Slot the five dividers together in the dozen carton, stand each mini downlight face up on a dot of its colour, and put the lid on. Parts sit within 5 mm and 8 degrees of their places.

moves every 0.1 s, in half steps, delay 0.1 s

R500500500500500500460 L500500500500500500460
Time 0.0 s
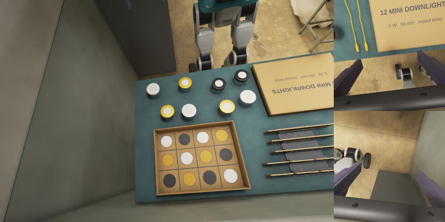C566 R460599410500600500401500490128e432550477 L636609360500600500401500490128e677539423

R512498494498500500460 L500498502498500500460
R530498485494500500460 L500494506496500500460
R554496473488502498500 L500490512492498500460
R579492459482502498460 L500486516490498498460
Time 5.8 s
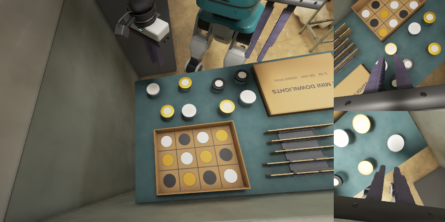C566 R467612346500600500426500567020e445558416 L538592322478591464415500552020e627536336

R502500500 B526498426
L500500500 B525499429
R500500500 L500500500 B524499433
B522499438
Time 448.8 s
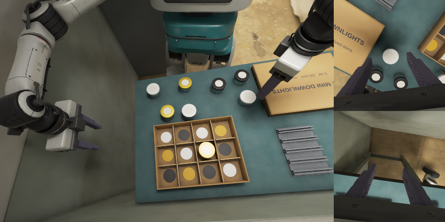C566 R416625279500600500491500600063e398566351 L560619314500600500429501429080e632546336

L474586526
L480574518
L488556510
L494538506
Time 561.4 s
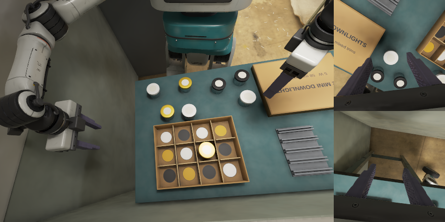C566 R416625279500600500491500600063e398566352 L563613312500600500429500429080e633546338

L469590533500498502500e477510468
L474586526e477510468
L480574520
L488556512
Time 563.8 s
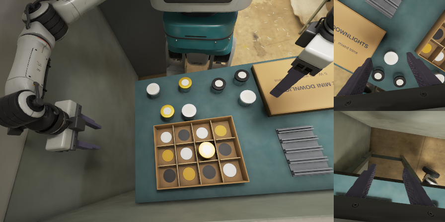C566 R416625279500600500491500600063e398566352 L566606309500600500430500429080e634546340

L488534512
L480554520
L472570526
L469584533e482504474
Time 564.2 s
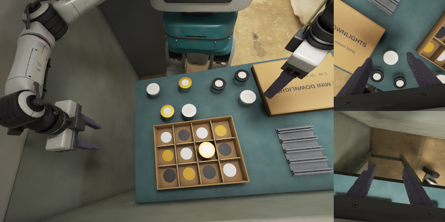C566 R416625279500600500491500600063e398566351 L563613312500600500430500429080e634547338

L469592533
L472586526
L480574520
L488556512
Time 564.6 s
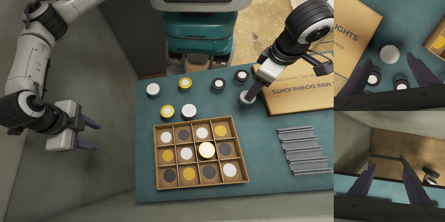C566 R416625279500600500491500600063e398566351 L557632318500600500430500429080e629549331

L494538504
L498520500
L500506500500500500500
hold
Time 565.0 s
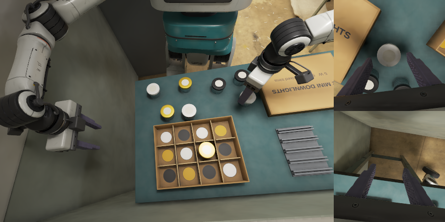C566 R416625279500600500491500600063e398566351 L555641320500600500430500429080e627552327

hold
L506484494
L510466490
L516446484e518482528
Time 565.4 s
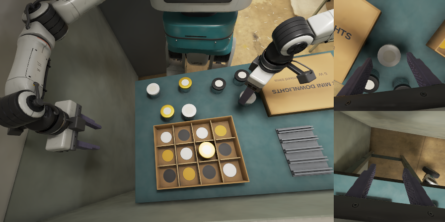C566 R416625279500600500491500600063e398566352 L556638319500600500430500429080e627552328

L522430480
L528414474
L530406471
L528412474
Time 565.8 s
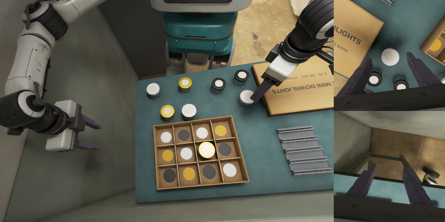C566 R416625279500600500491500600063e398566352 L561622314500600500430499429080e632549335

L522424476
L516444482e502482510
L512464488
L506482494
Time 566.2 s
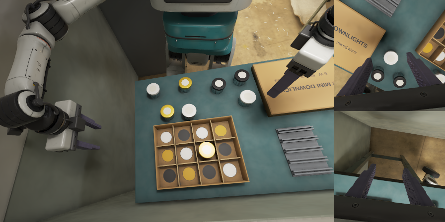C566 R416625279500600500491500600063e398566351 L565607310500600500430500429080e634546339

hold
L500500500
hold
L500504500
L494516506
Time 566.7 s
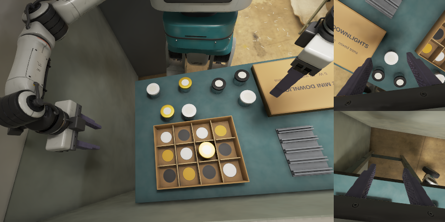C566 R416625279500600500491500600063e398566351 L566606309500600500430500429080e634545339

L488532512
L480552520
L472570526
L469584531
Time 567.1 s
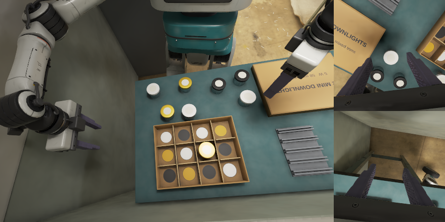C566 R416625279500600500491500600063e398566352 L563612312500600500430500429080e634547338

L469592533e477506468
L472586528
L480574520
L488556510
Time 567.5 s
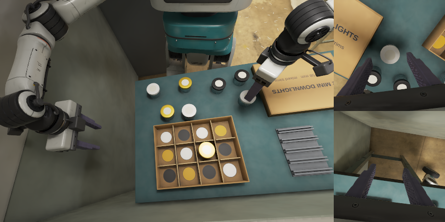C566 R416625279500600500491500600063e398566351 L557632318501600500430501429080e629548331

L494538504
L498518500
L500506500
hold
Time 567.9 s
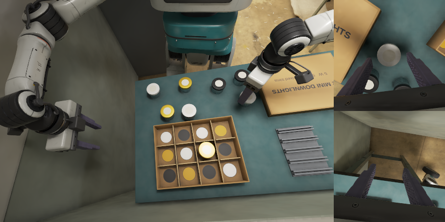C566 R416625279500600500491500600063e398566351 L555641320500600500430500429080e626551327

hold
L506484496
L510466490
L516446484
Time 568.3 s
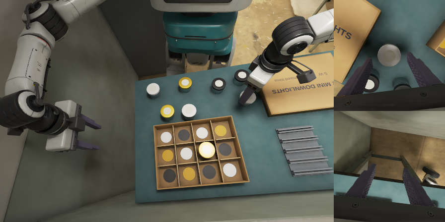C566 R416625279500600500491500600063e398566352 L556638319500600500430500429080e627551328

L522430478e521484532
L528414474e521480536
L530406471
L528412474
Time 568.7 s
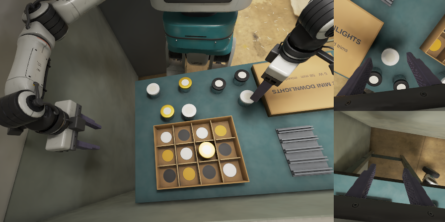C566 R416625279500600500491500600063e398566351 L561622314500600500430500429080e632548335

L524426478
L518446484
L512464488
L506482494
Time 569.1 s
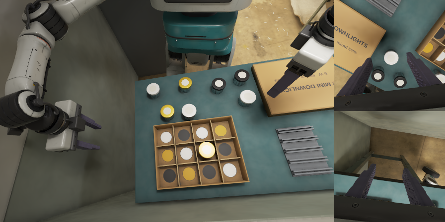C566 R416625279500600500491500600063e398566352 L565607310500600500430500429080e634546339

L502494498
hold
hold
L494516506
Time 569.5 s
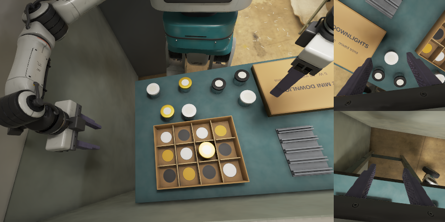C566 R416625279500600500491500600063e398566352 L566605309500600500430500429080e634546339

L486534512
L478554520e492500488
L472572526e488502482
L469586531e484508474
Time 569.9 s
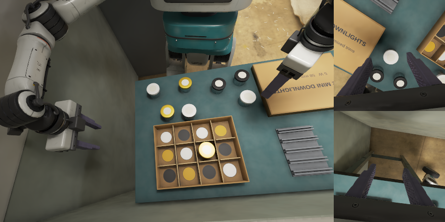C566 R416625279500600500491500600063e398566352 L562615313500600500430500429080e633546338

L469592533e481512468
L474584526e477512466
L480572518
L488556510
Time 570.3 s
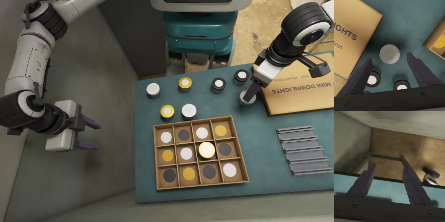C566 R416625279500600500491500600063e398566351 L556633319501600500430500429080e629548331

L494540506
L498520502
hold
hold
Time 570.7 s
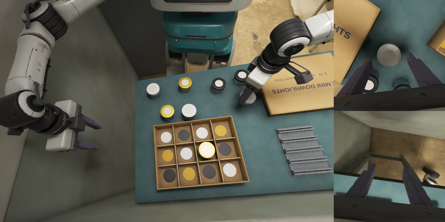C566 R416625279500600500491500600063e398566352 L555641320500600500430500429080e626551327

hold
hold
L504486496
L510468490
L518446484
